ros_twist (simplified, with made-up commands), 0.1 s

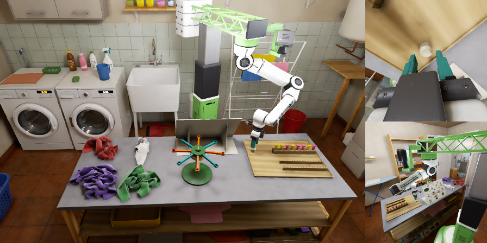R 597 -28 69, 0 0 -100, 48 -88 0, 44. Base. Camera 1477 -1005 1074, -74 37 -56, 44 90 0

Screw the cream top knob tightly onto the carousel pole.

twist: {linear: {x: 0.000, y: 0.000, z: -0.060}, angular: {x: 0.00, y: 0.00, z: 0.00}}
gripper: {position: 0.044}
cmd_vel: {linear: {x: 0.000, y: 0.000}, angular: {z: 0.00}}
